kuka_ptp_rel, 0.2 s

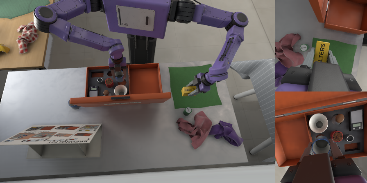R joints 112 30 58 135 -85 -73 112, 353 -61 131, 24 6 -97, 26 -97 1, 55. L joints 133 106 43 121 -54 -92 -31, 387 361 154, 10 -40 -91, -97 -24 0, 44. Torso joints 837. Base. Camera 858 156 1111, -39 -8 -92, -19 98 -1

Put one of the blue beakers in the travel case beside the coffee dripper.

R: PTP_REL {A1 -2.76, A2 -1.65, A3 -1.48, A4 -1.26, A5 -3.97, A6 0.80, A7 1.76}
R: GRIP(50.2)
L: PTP_REL {A1 0.00, A2 -0.01, A3 -0.04, A4 -0.02, A5 -0.03, A6 0.05, A7 -0.04}
L: GRIP(41.4)
